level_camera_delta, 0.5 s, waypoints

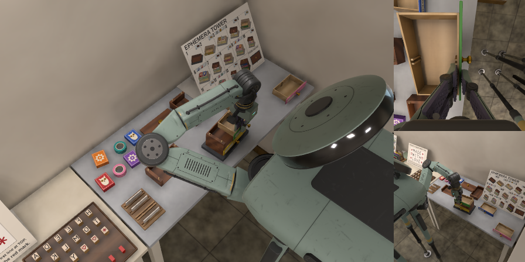R 168 1050 793, 4 100 6, 78 0 -63, 6. Base. Camera 2005, 0 81 59, 100 0 0

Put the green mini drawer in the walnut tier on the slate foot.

R484515484499500500494 B500500500
